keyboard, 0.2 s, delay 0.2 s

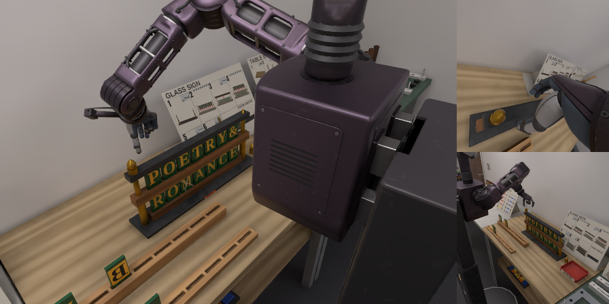R -230 442 676, 0 100 0, -1 0 100, 56, tips 13 5 104, 20 74 105, 6 74 105, -8 34 55, -18 33 50. Base. Camera 729, -1 58 82, 100 1 0

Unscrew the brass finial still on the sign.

> a7 f6 s6 e1 x1
